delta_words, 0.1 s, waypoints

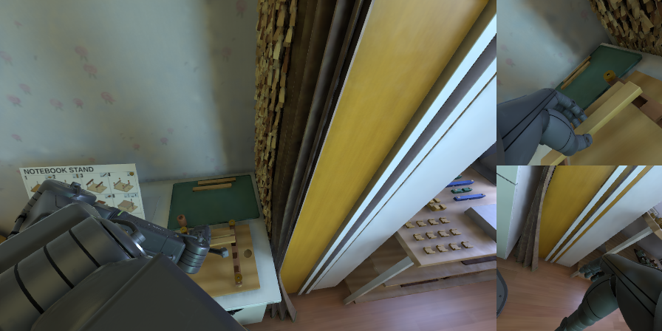R 312 862 -93, -3 100 -9, 31 10 95, 81, tips 13 -10 103, 18 89 104, 3 90 105, -11 90 102, -24 88 86. L -143 672 299, -1 100 5, 16 5 -99, 15, tips 13 -25 104, 20 -52 105, 5 -52 105, -9 -36 47, -19 -36 43. Base. Head 35 45. Camera 1533, 0 70 71, 100 0 0

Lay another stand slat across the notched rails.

R right 0 L down 1 near 1 tipaway 0 close 15t501485495i499508497m500507498r500500500l500500500 B500500500 E499500
